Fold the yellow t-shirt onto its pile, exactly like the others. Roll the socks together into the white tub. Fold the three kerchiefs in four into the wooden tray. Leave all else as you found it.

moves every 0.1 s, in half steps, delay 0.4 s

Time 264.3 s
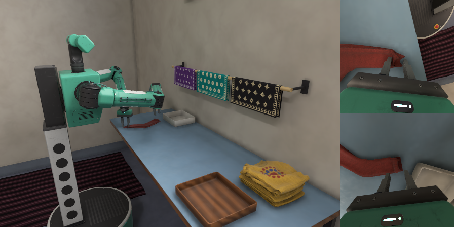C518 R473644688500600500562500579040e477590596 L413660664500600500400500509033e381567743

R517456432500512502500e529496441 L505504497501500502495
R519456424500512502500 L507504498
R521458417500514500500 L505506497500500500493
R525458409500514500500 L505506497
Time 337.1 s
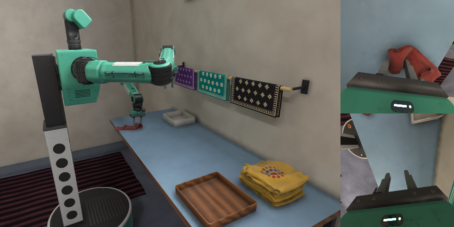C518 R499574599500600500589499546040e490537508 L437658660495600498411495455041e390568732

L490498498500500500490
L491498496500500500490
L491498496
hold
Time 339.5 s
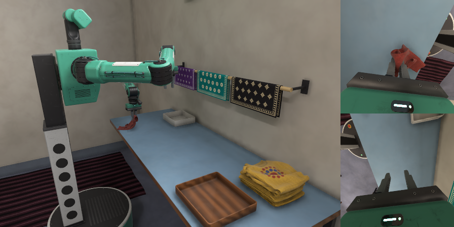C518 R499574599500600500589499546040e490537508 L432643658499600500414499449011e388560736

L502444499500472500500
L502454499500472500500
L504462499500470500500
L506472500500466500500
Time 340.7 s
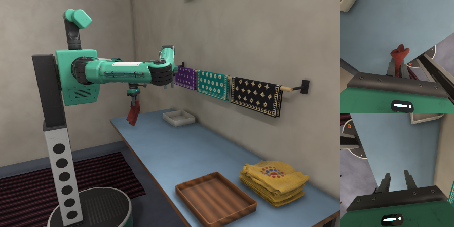C518 R499574599500600500589499546040e490537508 L435615658501600500465500406011e388550739

L516488508500462498500
L519490507500460498500
L519490507500460498500
L519492507500460498500
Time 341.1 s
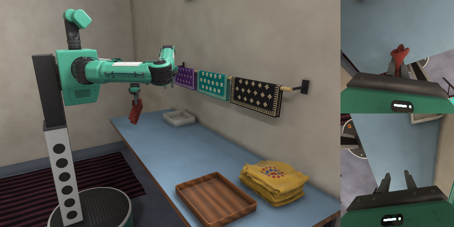C518 R499574599500600500589499546040e490537508 L438613659503600500493500400011e388550738

L518492509499460498500
L520492509499460498500e505496497
L520492509500462498500
L521494507501462496500
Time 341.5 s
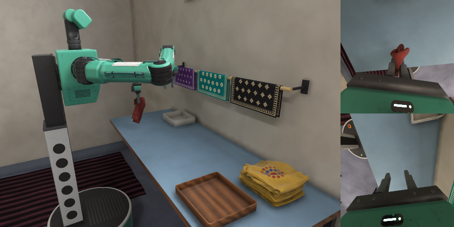C518 R499574599500600500589499546040e490537508 L442611661504600501522500402011e389550738

L521496507501460496500
L519498507500460498500
L519498507499462498500
L519498507499462496500
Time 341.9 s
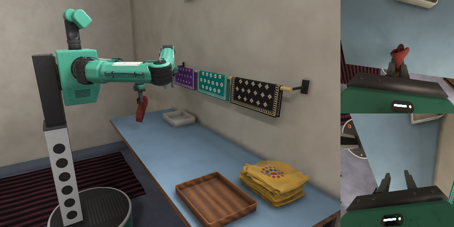C518 R499574599500600500589499546040e490537508 L447609663505600502548499412011e390550738

L520496509499462496500
L520498509497464495500
L520498509497464495500e502500499
L520500509497464495500
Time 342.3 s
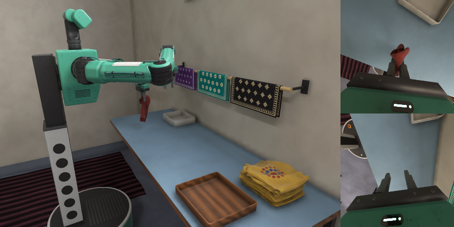C518 R499574599500600500589499546040e490537508 L452609664506600503571498429011e391551737

L522498510497464495500
L522498510497464495500
L522498510499464496500
L523500508499464496500
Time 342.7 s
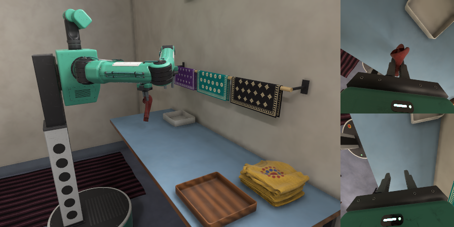C518 R499574599500600500589499546040e490537508 L456609666508600503587494451011e392552736

L525498508497464495500
L524498510498464493500
L524498512500464494500
L524498510499464496500e510500494
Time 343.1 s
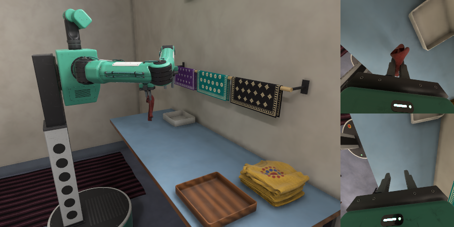C518 R499574599500600500589499546040e490537508 L461609668511599503596491475011e392553735

L526498511497464495500
L526498511497464495500
L526498511497464495500
L526498511497464495500
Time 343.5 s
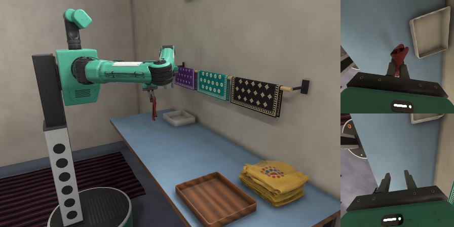C518 R499574599500600500589499546040e490537508 L466609670513599505599487498011e394555734

L524498512499466496500
L515498508499480496500
hold
L498498500500498498500
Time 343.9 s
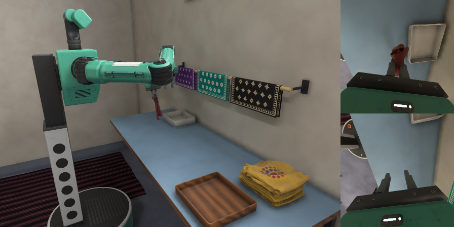C518 R499574599500600500589499546040e490537508 L472609672514599506596485524011e396555732

hold
hold
hold
hold
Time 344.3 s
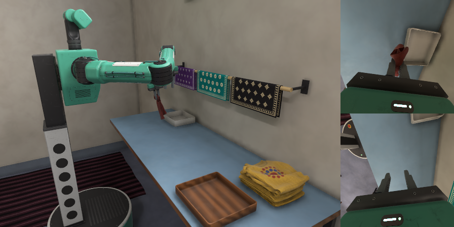C518 R499574599500600500589499546040e490537508 L477609674516598508589483542011e397556731

hold
hold
hold
hold
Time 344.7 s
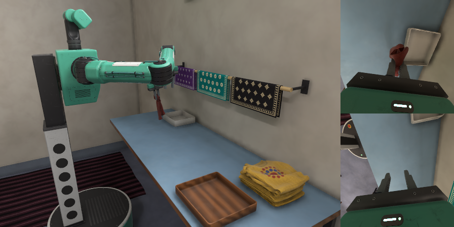C518 R499574599500600500589499546040e490537508 L477609674516598508589482542011e397556731

hold
hold
hold
hold
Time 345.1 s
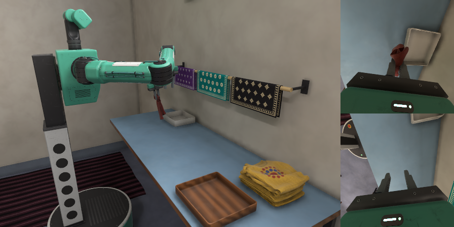C518 R499574599500600500589499546040e490537508 L477609674516598508589482542011e397556731

hold
hold
hold
hold
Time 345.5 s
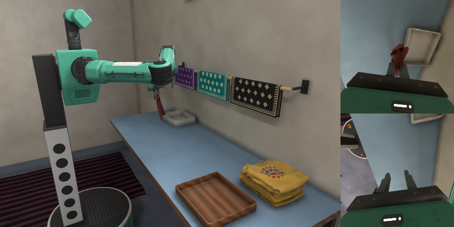C518 R499574599500600500589499546040e490537508 L477609674516598508589482542011e397556731

hold
hold
hold
hold
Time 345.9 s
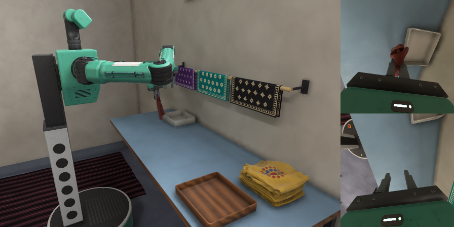C518 R499574599500600500589499546040e490537508 L477609674516598508589482542011e397556731

hold
hold
hold
hold
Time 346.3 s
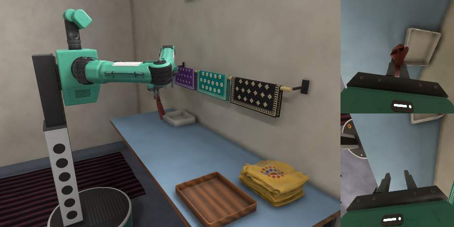C518 R499574599500600500589499546040e490537508 L477609674516598508589482542011e397556731

hold
hold
hold
hold
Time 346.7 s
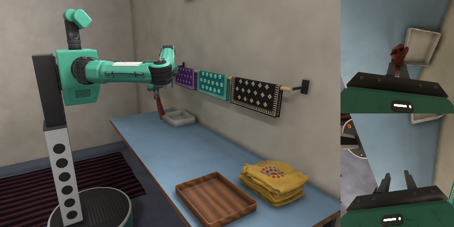C518 R499574599500600500589499546040e490537508 L477609674516598508589482542011e397556731

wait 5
L479502509499514504500
L459506516500530508500
L450506518499538510500e469492523
L452506517498538510500e472490520
L457506516498538510500
L457510514499538510500
L460510512499538510500
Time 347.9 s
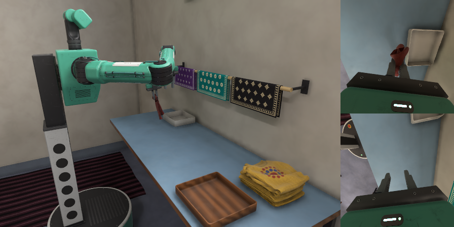C518 R500574599500600500589500546040e490537508 L473609676514599507593485532011e394556733

L462508513499538510500
L465508509499538510500
L465508508499538510500
L467508506499538510500
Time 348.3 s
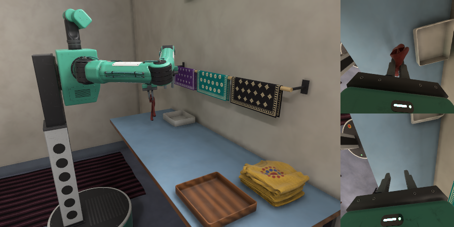C518 R499574599500600500589499546040e490537508 L464611679508600503600492505011e388555738

L470508505499538510500
L470510503501536511500
L471510501504534509500e504492499
L471510499506534508500
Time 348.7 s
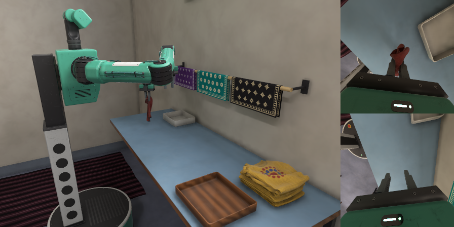C518 R499574599500600500589499546040e490537508 L456614681500600501597500474011e384555740

L473508499506534508500
L474510497506534508500
L478512498504532507500
L484514500504532507500
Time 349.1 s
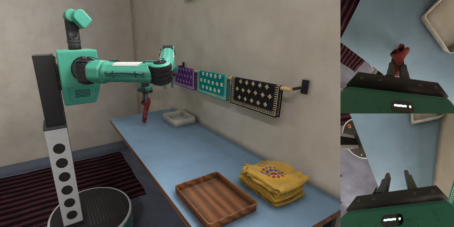C518 R499574599500600500589499546040e490537508 L450616682494600504586507450011e383554741

L490516498504532507500
L505520489505524503500
L522524479502512500500
L538528471500506500500
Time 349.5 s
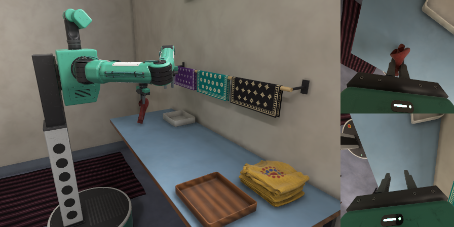C518 R499574599500600500589499546040e490537508 L446619682490599510571514431011e383554740

L548536465498504500500e553518462
L553546462495502495500
L551552463492502492500
L548556465490500489500
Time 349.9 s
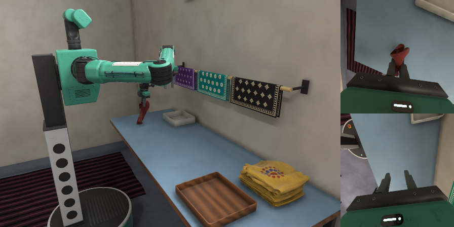C518 R499574599500600500589499546040e490537508 L448624679489598514561517422011e388555738

L545554468488500489500
L538548473485498486500
L531538477481498485500
L526532478478496482500
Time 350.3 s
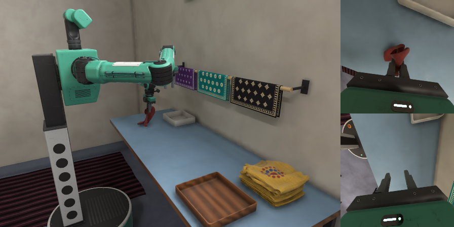C518 R500574599500600500589499546040e490537508 L460634671492599510560513421011e397561730

L523528481480496482500
L513516489486496488500
L503504497
Le502496500
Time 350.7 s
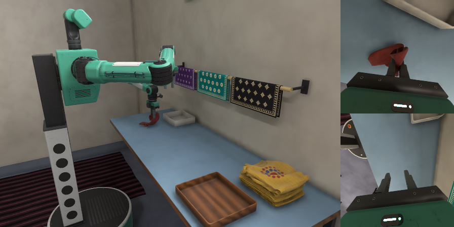C518 R499574599500600500589499546040e490537508 L467643666500600500561501421011e398569726

hold
hold
hold
hold
